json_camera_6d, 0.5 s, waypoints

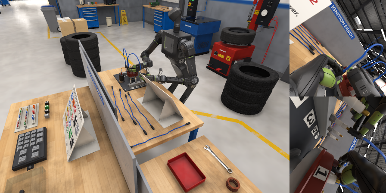R -153 -282 1629, -99 0 15, -13 52 -84, 8, tips 9 35 123, 23 58 127, 7 58 127, -10 43 56, -22 42 51. L -34 -221 1577, -73 -42 54, 68 -41 61, 10, tips 16 -34 124, 24 -58 125, 7 -59 125, -10 -43 56, -22 -42 51. Base. Camera 1708, 0 -81 -59
{"right": {"position": [-0.153, -0.282, 1.629], "rotation": [0.076, 0.852, 0.519, -0.128, 0.524, -0.842], "gripper": 0.008, "thumb": [0.009, 0.035, 0.123], "index": [0.023, 0.058, 0.127], "middle": [0.007, 0.058, 0.127], "ring": [-0.010, 0.043, 0.056], "little": [-0.022, 0.042, 0.051]}, "left": {"position": [-0.034, -0.221, 1.577], "rotation": [0.036, -0.809, -0.587, 0.683, -0.409, 0.605], "gripper": 0.010, "thumb": [0.016, -0.034, 0.124], "index": [0.024, -0.058, 0.125], "middle": [0.007, -0.059, 0.125], "ring": [-0.010, -0.043, 0.056], "little": [-0.022, -0.042, 0.051]}, "base": [0.000, 0.000, 0.000]}

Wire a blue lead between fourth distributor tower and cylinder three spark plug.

{"right": {"position": [-0.158, -0.277, 1.637], "rotation": [0.085, 0.843, 0.532, -0.140, 0.539, -0.831], "gripper": 0.000, "thumb": [0.020, 0.071, 0.105], "index": [0.019, 0.034, 0.115], "middle": [0.005, 0.037, 0.115], "ring": [-0.010, 0.042, 0.056], "little": [-0.021, 0.042, 0.050]}, "left": {"position": [-0.036, -0.220, 1.578], "rotation": [0.038, -0.816, -0.577, 0.684, -0.399, 0.610], "gripper": 0.000, "thumb": [0.017, -0.053, 0.117], "index": [0.022, -0.047, 0.121], "middle": [0.006, -0.049, 0.120], "ring": [-0.010, -0.044, 0.055], "little": [-0.022, -0.042, 0.051]}, "base": [0.001, -0.001, 0.000]}
